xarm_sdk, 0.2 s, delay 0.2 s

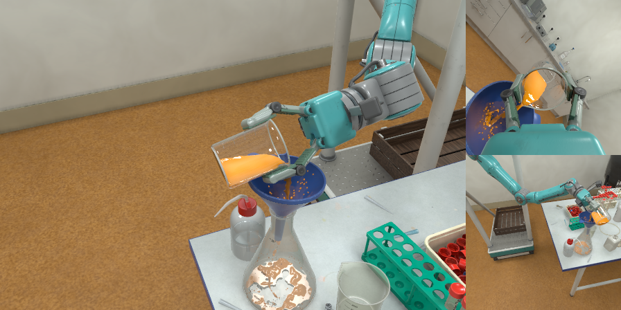R 963 600 328, 98 17 -8, 16 -57 80, 67. Camera 1148 1044 702, -24 -75 -62, -94 33 -4
arm.set_servo_cartesian([963.3, 599.8, 327.6, 95.5, -36.3, 96.5])
arm.set_gripper_position(591)

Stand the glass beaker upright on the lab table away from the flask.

arm.set_servo_cartesian([964.8, 599.4, 327.6, 97.5, -36.8, 95.3])
arm.set_gripper_position(540)
